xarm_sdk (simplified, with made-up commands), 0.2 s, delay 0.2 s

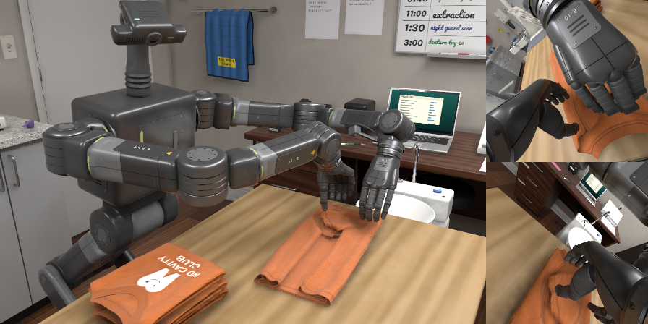R 464 235 53, 3 1 -100, -7 100 0, 56, tips 15 12 124, 21 82 125, 4 82 126, -12 82 121, -27 85 109. L 567 245 49, -5 -1 -100, -8 100 0, 56, tips 15 -11 124, 21 -82 125, 4 -82 125, -12 -83 121, -28 -85 109. Base. Camera 882 -752 543, -54 77 -34, 82 57 -2
right.set_servo_cartesian([463.8, 234.9, 52.7, 179.8, 2.0, -175.8])
right.set_gripper_position(492)
right.move_thumb(14.8, 11.5, 124.3)
right.move_index(20.7, 81.9, 125.3)
right.move_middle(4.3, 82.4, 125.5)
right.move_ring(-12.1, 82.5, 121.4)
right.move_little(-27.2, 85.2, 109.3)
left.set_servo_cartesian([567.1, 244.5, 49.5, -179.9, -3.0, -175.5])
left.set_gripper_position(496)
left.move_thumb(14.7, -11.2, 124.2)
left.move_index(21.0, -82.2, 125.3)
left.move_middle(4.1, -82.1, 125.3)
left.move_ring(-12.4, -82.9, 121.4)
left.move_little(-27.6, -84.9, 109.4)
base.move(0.0, 0.0, 0.0)

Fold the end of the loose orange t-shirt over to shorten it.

right.set_servo_cartesian([465.1, 236.8, 49.2, 179.7, 2.1, -175.5])
right.set_gripper_position(491)
right.move_thumb(14.9, 11.6, 124.3)
right.move_index(20.7, 82.1, 125.3)
right.move_ring(-12.1, 82.6, 121.4)
right.move_little(-27.0, 84.6, 109.2)
left.set_servo_cartesian([567.4, 245.0, 48.0, -179.9, -3.0, -175.5])
left.set_gripper_position(497)
left.move_thumb(14.8, -11.0, 124.2)
left.move_index(20.9, -82.4, 125.3)
left.move_middle(4.2, -82.2, 125.2)
left.move_ring(-12.4, -82.4, 121.5)
left.move_little(-27.9, -84.3, 109.3)
